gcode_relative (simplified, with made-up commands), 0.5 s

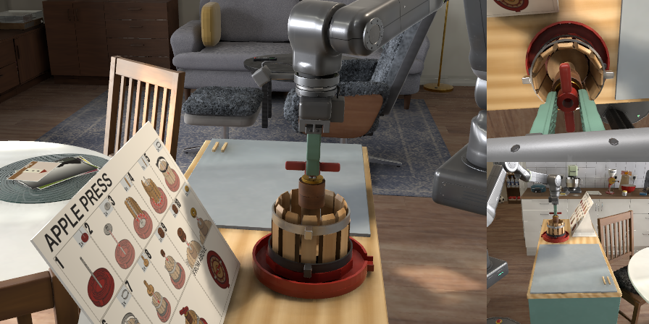R 208 611 197, 1 0 -100, 49 -87 0, 25. Base. Camera -258 1418 561, 56 -74 -36, -80 -60 -1

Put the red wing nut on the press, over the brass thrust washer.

G91 G1 X-0.3 Y0.5 Z-1.3 A0.1 B0.0 C-50.2 S0.0
